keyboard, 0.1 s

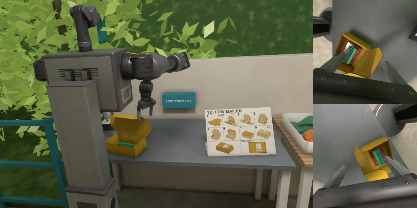R -121 598 1497, -13 99 5, -63 -4 -78, 110. L -386 626 1608, 12 99 -5, 13 3 99, 110. Base. Camera 1624, -2 33 95, 100 8 0

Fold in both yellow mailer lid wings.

R> a9 f19 s2 e2 L> d4 f5 e1
